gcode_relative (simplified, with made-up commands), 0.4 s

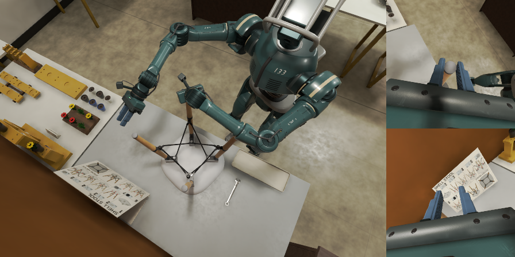R 756 -198 1216, 88 18 -45, 3 -94 -33, 33. L 435 -172 1181, -20 -68 -70, -96 28 1, 24. Base. Camera 702 325 2003, -19 -36 -91, -81 59 -6

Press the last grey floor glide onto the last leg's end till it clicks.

T2 G91 G1 X0.0 Y-0.2 Z-3.0 A0.2 B0.0 C0.0 S38.7
